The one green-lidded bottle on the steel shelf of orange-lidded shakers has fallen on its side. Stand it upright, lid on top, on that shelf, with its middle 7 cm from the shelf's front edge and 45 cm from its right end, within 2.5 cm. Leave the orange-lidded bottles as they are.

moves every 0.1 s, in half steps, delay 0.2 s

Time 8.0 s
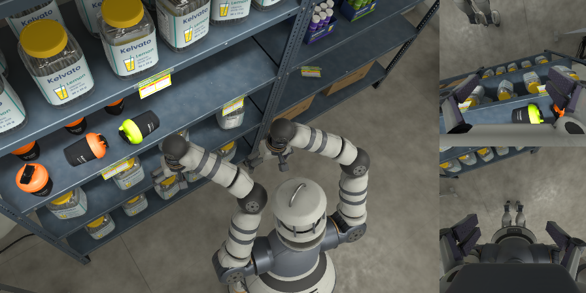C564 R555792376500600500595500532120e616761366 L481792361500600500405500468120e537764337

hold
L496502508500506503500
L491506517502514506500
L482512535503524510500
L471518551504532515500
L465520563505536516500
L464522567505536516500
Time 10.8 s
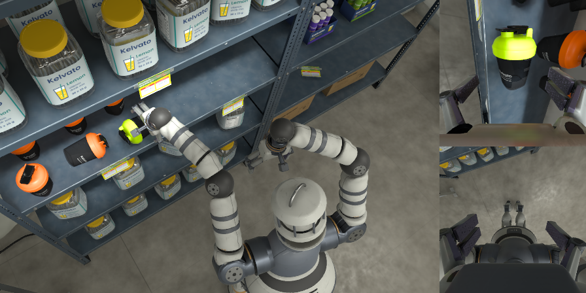C564 R555792376500600500595500532120e616761366 L450811419469587538446451568120e514776351

L480550526499502498500
L475558530499502498500
L475556527
L480546523500500500460
L488532517500500500460
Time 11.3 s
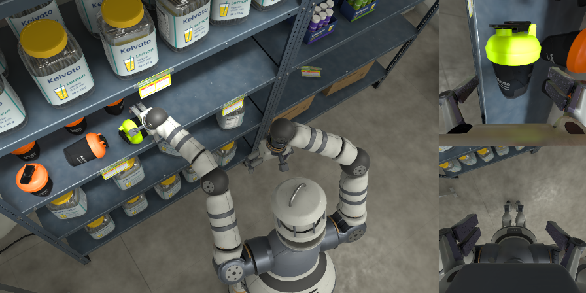C564 R555792376500600500595500532120e616761366 L446820424470588537446452569120e510781355

L492520509500500500460
hold
L498502501500500500460
L501500502500500500482
hold
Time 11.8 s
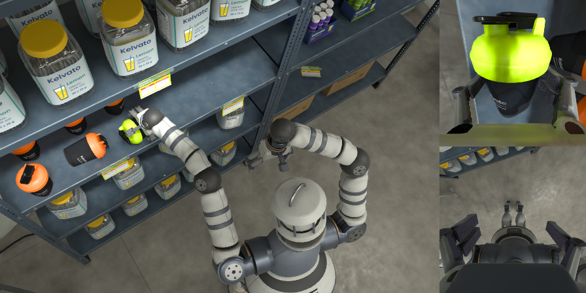C564 R555792376500600500595500532120e616761366 L443827428470588537446453570087e505786357

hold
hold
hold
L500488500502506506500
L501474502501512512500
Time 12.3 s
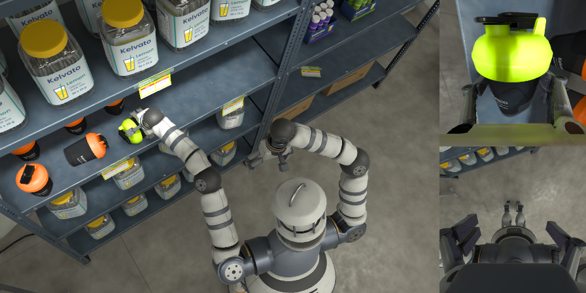C564 R555792376500600500595500532120e616761366 L443827428470588537446453570084e505787357

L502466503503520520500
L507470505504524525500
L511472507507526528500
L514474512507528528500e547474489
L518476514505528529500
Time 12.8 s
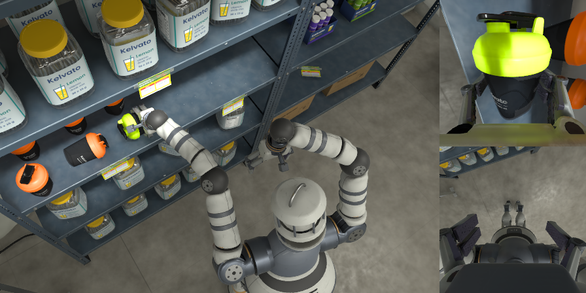C564 R555792376500600500595499532120e616761366 L444821429464582544464444575086e510782355

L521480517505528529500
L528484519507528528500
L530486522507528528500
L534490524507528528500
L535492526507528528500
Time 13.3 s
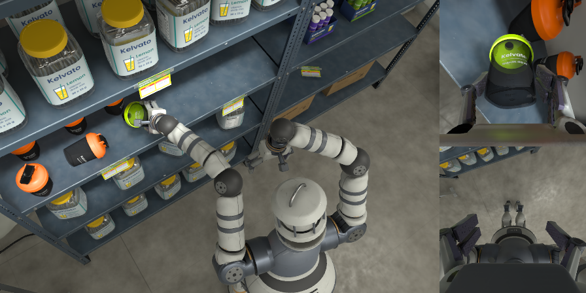C564 R555792376500600500595499532120e616761366 L449816433457569558499435576086e521775352

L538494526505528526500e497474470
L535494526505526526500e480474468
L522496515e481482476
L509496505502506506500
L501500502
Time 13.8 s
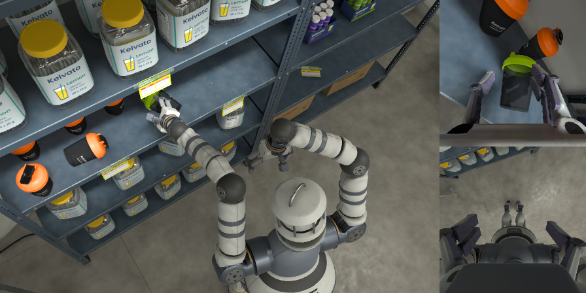C564 R555792376500600500595500532120e616762366 L458814439457556571532435569070e522769345

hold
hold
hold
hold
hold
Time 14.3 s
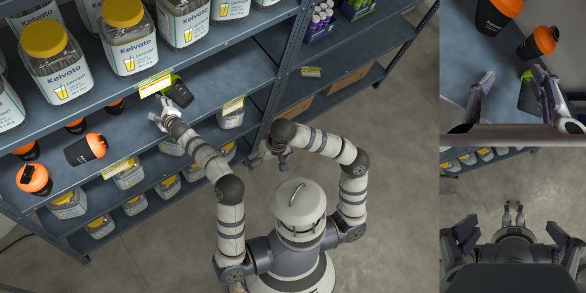C564 R555792376500600500595500532120e616761366 L458814439458555572533435569070e521768344

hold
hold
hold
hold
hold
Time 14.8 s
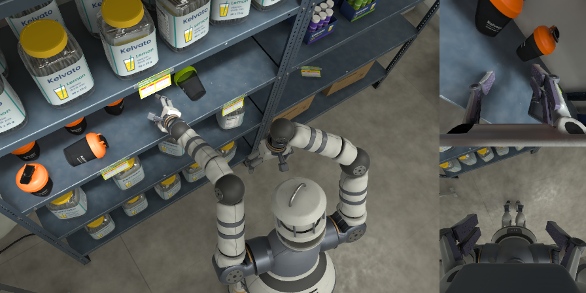C564 R555792376500600500595500532120e616761366 L458814439458555572533435569070e521768344

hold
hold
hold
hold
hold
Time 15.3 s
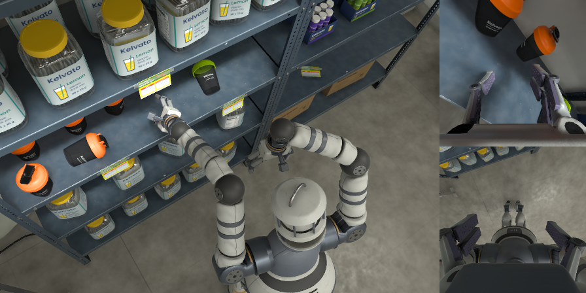C564 R555792376500600500595500532120e616761366 L458814439458555572533435569070e521768344

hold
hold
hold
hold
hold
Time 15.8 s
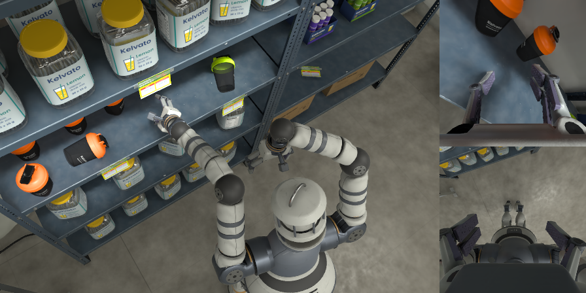C564 R555792376500600500595500532120e616761366 L458814439458555572533435569070e521768344

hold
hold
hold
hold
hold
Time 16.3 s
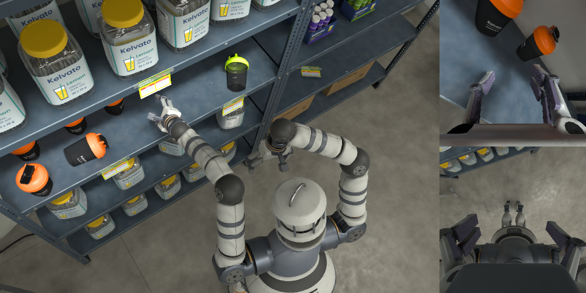C564 R555792376500600500595500532120e616761366 L458814439458555572533435569070e521768344

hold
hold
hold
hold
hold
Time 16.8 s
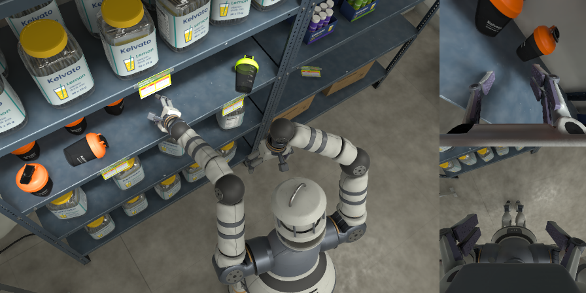C564 R555792376500600500595500532120e616761366 L458814439458555572533435569070e521768344

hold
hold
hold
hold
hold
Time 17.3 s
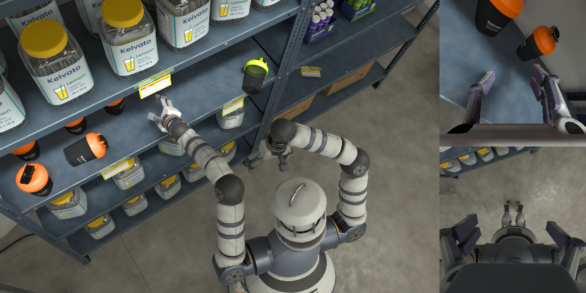C564 R555792376500600500595500532120e616761366 L458814439458555572533435569070e521768344

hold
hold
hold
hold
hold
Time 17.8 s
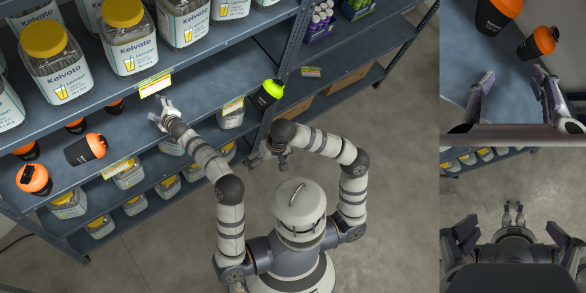C564 R555792376500600500595500532120e616761366 L458814439458555572533435569070e521768344

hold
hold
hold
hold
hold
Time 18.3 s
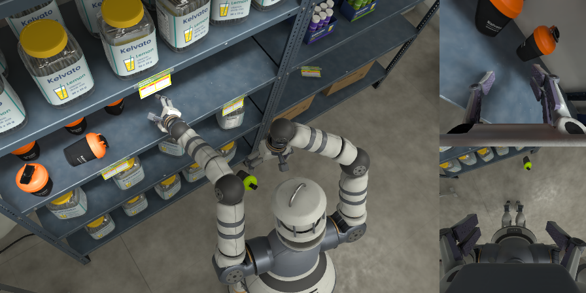C564 R555792376500600500595500532120e616761366 L458814439458555572533435569070e521768344

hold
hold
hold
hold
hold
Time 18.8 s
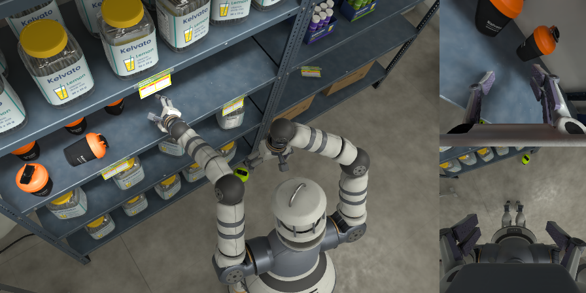C564 R555792376500600500595500532120e616761366 L458814439458555572533435569070e521768344

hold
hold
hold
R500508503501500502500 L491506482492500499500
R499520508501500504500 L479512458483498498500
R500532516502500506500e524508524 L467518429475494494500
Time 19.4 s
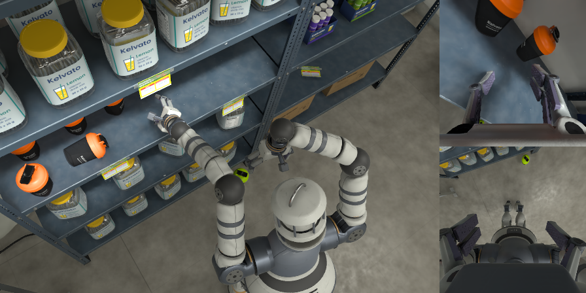C564 R555792376500600500595500532120e616761366 L458814439458555572533435569070e521768344

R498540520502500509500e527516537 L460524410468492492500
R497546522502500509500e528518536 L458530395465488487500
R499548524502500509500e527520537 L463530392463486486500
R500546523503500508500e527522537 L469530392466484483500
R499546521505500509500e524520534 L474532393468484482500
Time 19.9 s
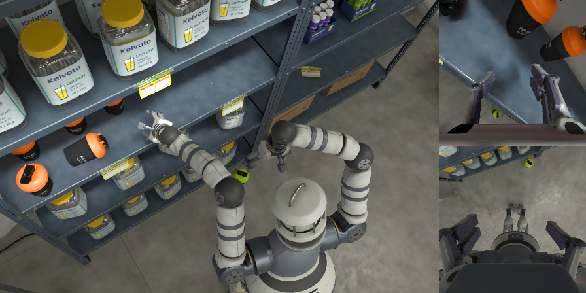C564 R554800380495600502595504532120e621764372 L450819422458571556526450583070e521766341

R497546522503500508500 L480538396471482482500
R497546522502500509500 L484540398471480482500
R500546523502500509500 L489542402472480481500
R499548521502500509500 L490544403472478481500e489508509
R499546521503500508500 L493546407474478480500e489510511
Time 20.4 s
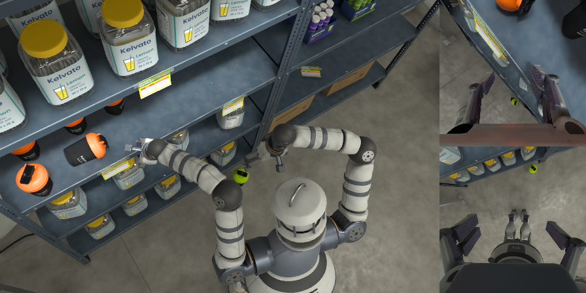C564 R554812386488599504594510532120e627769380 L444828395464588530507470595070e519764339

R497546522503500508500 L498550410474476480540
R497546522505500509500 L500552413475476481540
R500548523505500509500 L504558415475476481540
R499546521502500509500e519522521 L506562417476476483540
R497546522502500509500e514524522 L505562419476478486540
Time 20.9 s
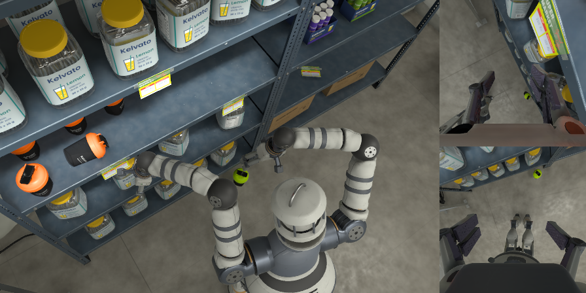C564 R554824391481598507593516533120e632772384 L443839372477597505486492599070e515766340

R497546522502500509500e515522519 L509566421474478487527
R499546521503500508500e514520517 L512568422474478487500
R499546521503500508500 L512570422474478487500
R497546522505500509500 L514574420473478488500e473540534
R500546523503500508500 L518576420474480490500e474546535
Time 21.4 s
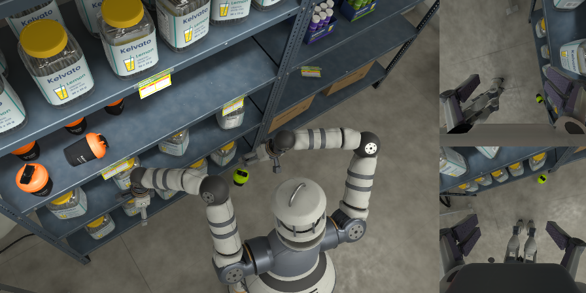C564 R553836397474596509592522533120e636778389 L445856351491598481467515593120e509771345

R500546523503500508500 L521576420474482493500
R499544521502500509500 L522574421475484494500
R498540520502500509500 L523568426476486496500
R500530516503500508500 L518552442482490496500
R499520508 L513534462488494497500
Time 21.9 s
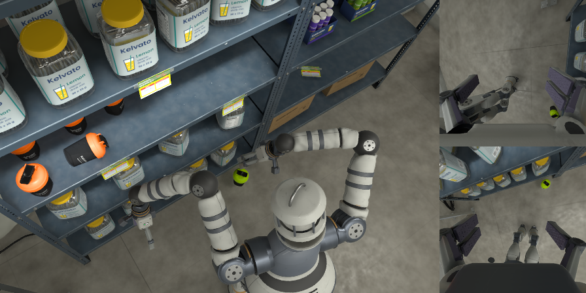C564 R553848403467594511590528534120e639783393 L450875331504591460454538580120e502782353

R501508504502500503500 L506516482
hold
hold
L500500500
hold
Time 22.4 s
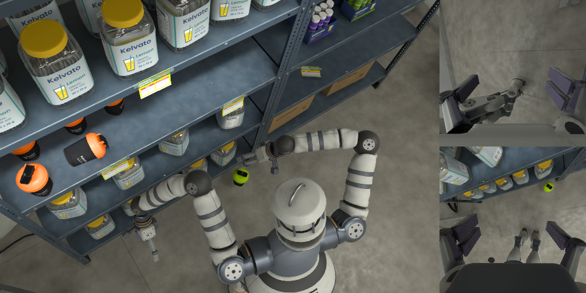C564 R553853405463592513589531535120e640785394 L453883322509587451450546574120e498788355

R499502498
R493508495497498502500
R484518490492492506500e493510508
R475530484487488513500e493514511 Le505504506
R467542478484484518500e489516511
R459552477481482525500e488526517
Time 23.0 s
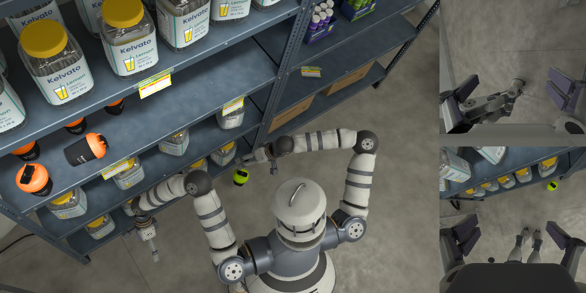C564 R550855404460591508587534536120e639786395 L453883322509587452450546574120e498788355

R452556481482484532500e486534521
R450556491486488537500e483536521
R451560506492496542500e482542522
R459568525499504544500e483550524
R473574549511514543500
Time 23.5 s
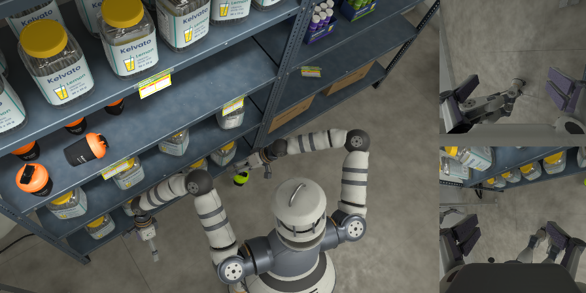C564 R538870400436576489567562540120e634795400 L452883322508587452450546574120e499789356

R492580575523524535500e482552519
R516586592535532526500e480550516
R546594607547538514500e478550514
R575598612556542500500e479552512
R601592606560542486500e479550509
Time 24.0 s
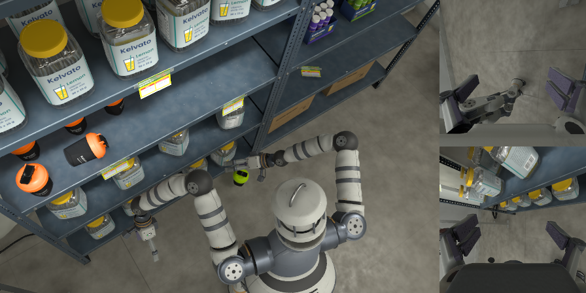C564 R536888415418557512556572542120e631806405 L452883322508587452450546574120e499789356

R619582597561540475500e479544506
R631574583560536466500e481546505
R627556568556532461500e482542504
R619538551549528459500e486536501
R602528536540522461500e488532501
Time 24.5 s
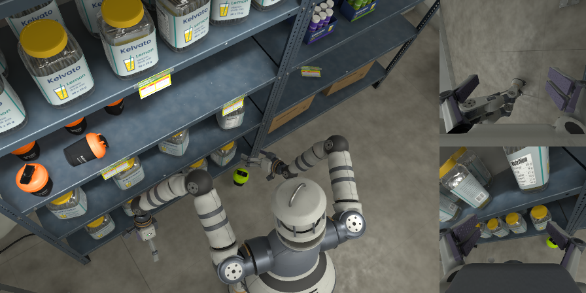C564 R566910440441548566581532549120e627821407 L452883322508587452450546574120e499789356

R581514525531518468500
R556508517521512478500
R532504508513508487500
hold
hold
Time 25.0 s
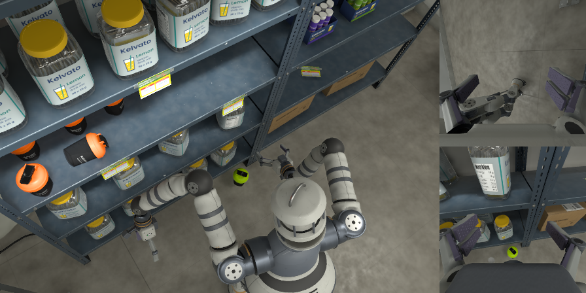C564 R584914446461541583591501542120e626826407 L453883322509587452450546574120e499789356

hold
L500502500
R500508497 L500506500e495500497
R500518497497500500500 L500514500497500500500e490504497
R500528497e493522511 L502522499e486508496
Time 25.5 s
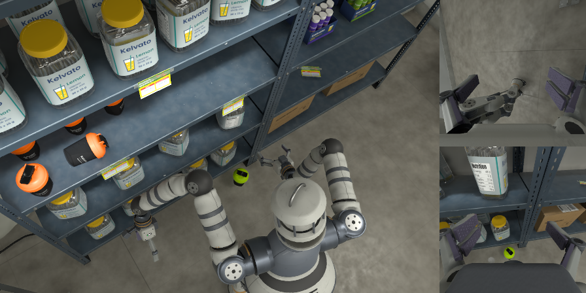C564 R584915446462541583591500541120e625827407 L452883322508587451450546574120e498789356

R500530500e490528513 L500528500e485512497
R500538497e492538516 L499536498e486522498
R502540499500500500500e494542518 L500540500e488528501
R501544502e495546517 L500544500500500500500e487532500
R498548501e493550513 L500548500e486536498
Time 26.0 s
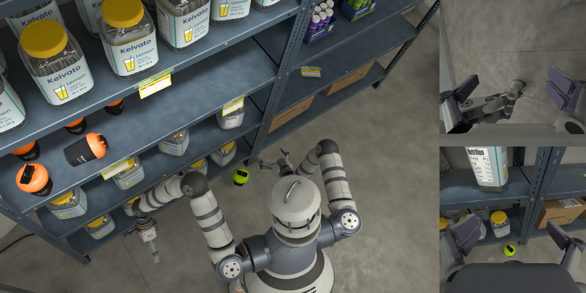C564 R584923445462542582591500542120e624833410 L453891322509586450451547573120e495792356

R498550501e493552513 L500550500e487538500
R498546501e494548512 L500548500e490538500
R501540502e497542510 L500542500e493534498
R500536500e499540508 L500538500e495534497
R500538500e499542508 L500540500e496536498
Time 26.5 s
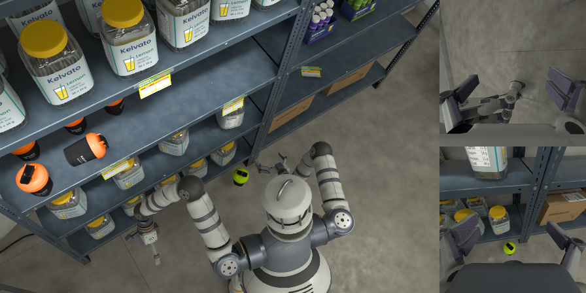C564 R584935446462542582591500542120e622846413 L453903322509586450451547573120e492801356

R498542501e498544507 L500542500e494538499
R500540503e498542507 L500540500e494536499
R500540500e497542505 L498542501e494536499
R500540500e497544505 L501542502e494536499
R498538501e497542505 L500540500e494536499
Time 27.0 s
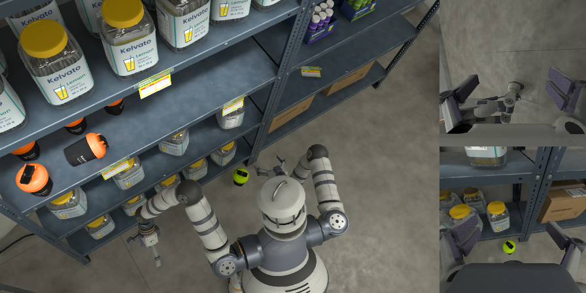C564 R584946446462542582591500541120e621859416 L453914322509586450451547573120e490812355

R500538503e497542505 L500540500e497536500
R500544500e495546507 L500544500e498542504
R500548500e495550507 L498548501e499546508
R500550500e495554507 L498550501e500550513
R500550500e496554508 L500550500e501552517
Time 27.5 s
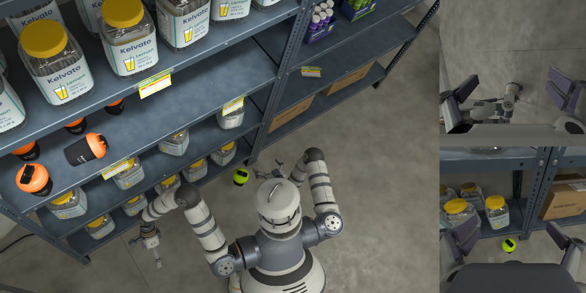C564 R584956446462542583591500541120e621867417 L453924322509586450451547573120e489820356

R500546500e496550508 L501546502e505550519
R500548500e496552508 L500548500e504554522
R500546500e496550508 L500546500e504554522
R500544500e496548508 L500544500e506552523
R500542503e496546508 L500542500e504550522
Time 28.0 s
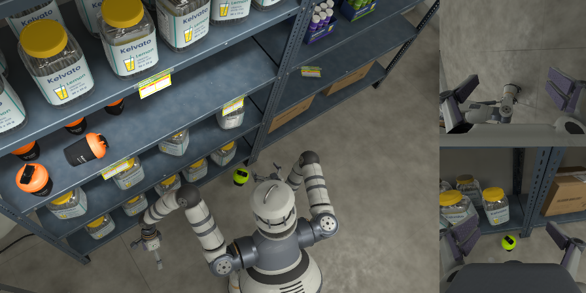C564 R584969446462542583591500541120e620880419 L453937322509586450451547573120e490833360

R498542501e495546509 L500542500e504552522
R500544500e496548511 L500542500e506554523
R500546500e496550511 L500544500e507556525
R501544502e497548512 L500544500e506556523
R500546500e496554514 L500548500e505562526
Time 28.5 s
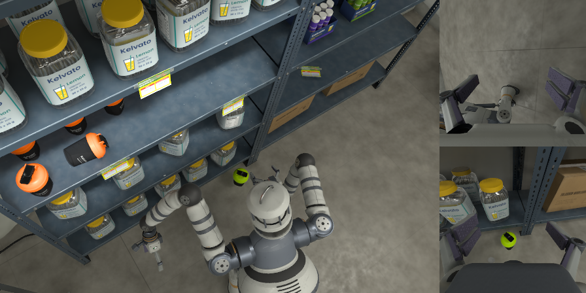C564 R584980446462542582591500541120e619892421 L453947322509586450451547573120e491847366

R500546500e496554514 L501548502e507564528
R498548501e494556515 L501548502e505566529
R498548501e494556515 L498548501e504566528
R500546500e494554515 L498546501e504566528
R500546500e494556515 L500548500e503566526
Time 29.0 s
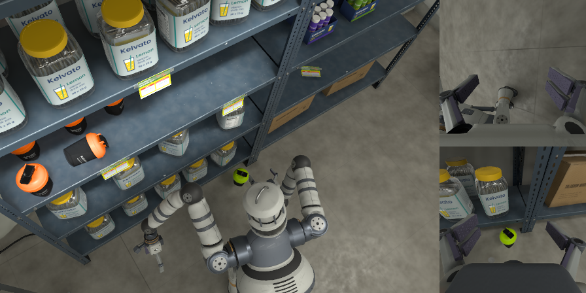C564 R584991446462542583591500541120e618905425 L453960322509586450451547573120e492862372

R498546501503500500500e494556515 L500548500503500500500e501564524
R500546503e493556513 L500546500e500562523
R501542502e494550512 L500544500e500556520
R500540500e494546512 L500542500e498552517
R498536501e496544511 L500538500e498546514
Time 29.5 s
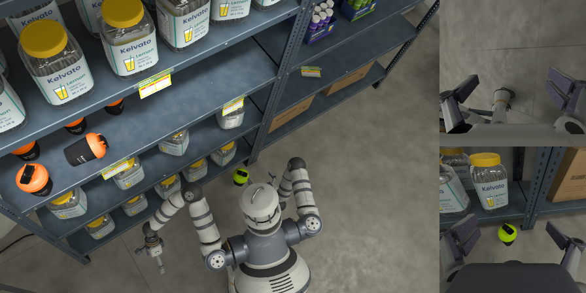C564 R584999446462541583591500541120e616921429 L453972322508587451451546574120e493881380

R500532500e495538509 L500532500e499540511
R500524500e495530507 L500526500e498528507
R500518500e495522504 L502520499e495518504
R500512500e496514501 L502514499e497510502
Re496508501 Le497506502
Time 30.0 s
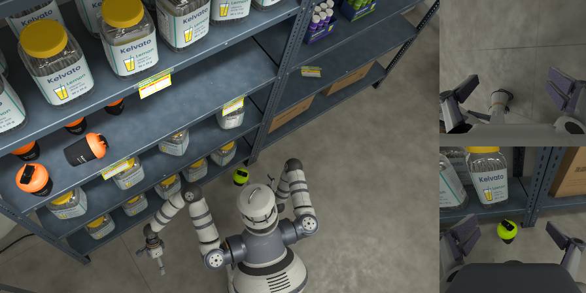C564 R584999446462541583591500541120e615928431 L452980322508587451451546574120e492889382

R500504500
hold
hold
R500504500501500502500
R497518500
R494538499504498502500
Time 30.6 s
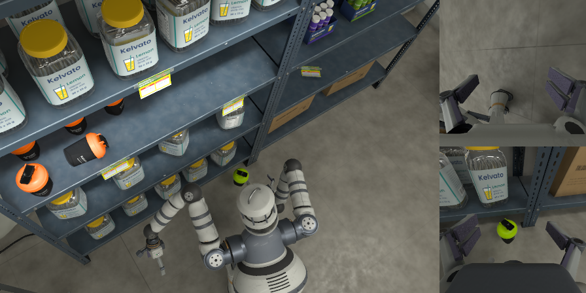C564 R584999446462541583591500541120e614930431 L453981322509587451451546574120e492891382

R490564500507498502500
R488586501507498502500
R484596502505498503500
R482596506505498503500
R480594510505498503500
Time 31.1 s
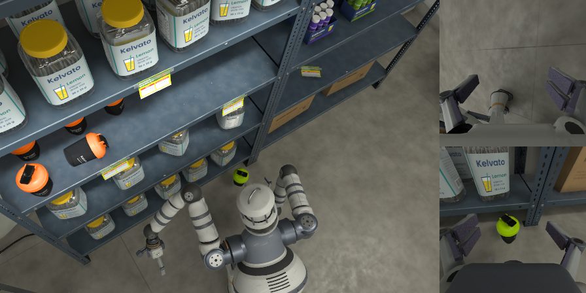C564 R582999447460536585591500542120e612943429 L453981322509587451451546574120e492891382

R480590513504498502500
R481584515504498502500
R482572516504498502500
R486552514504498502500
R491534507501498502500
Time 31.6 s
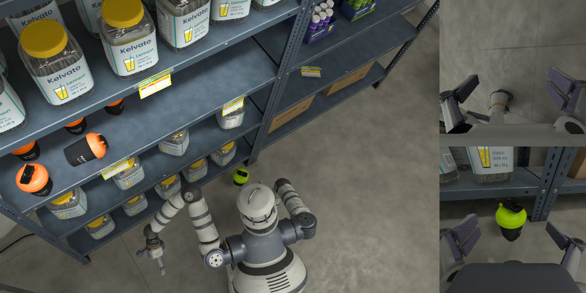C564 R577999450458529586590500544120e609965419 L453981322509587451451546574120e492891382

R495516504
R498506501
R498500501500500500500
R500500500
hold
R497504510
R488510527
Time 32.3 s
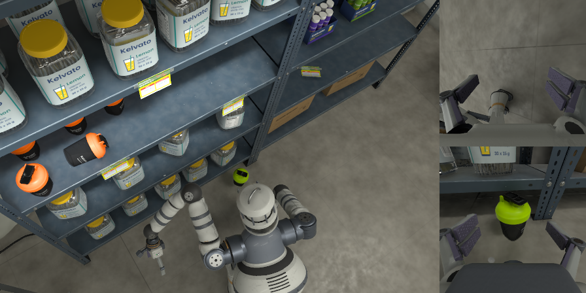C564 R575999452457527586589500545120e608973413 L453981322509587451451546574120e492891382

R477516546
R470522559
R467522564
R469520558
R477516546499500498460
